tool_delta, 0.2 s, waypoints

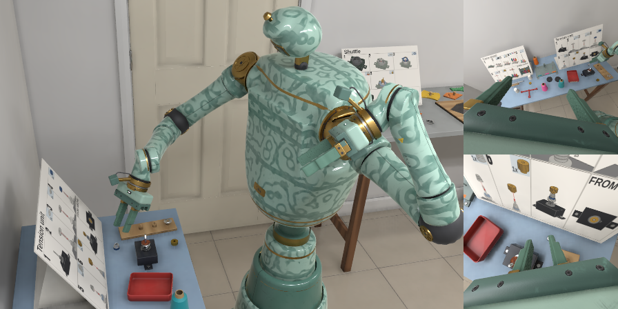R -280 982 1238, -33 87 -37, -75 0 66, 31. L 175 535 892, -80 58 -17, 7 36 93, 110. Base. Camera 1075, 2 50 86, 100 -5 0

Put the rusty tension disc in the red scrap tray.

R503470461494500510500 L500500500 B500500500
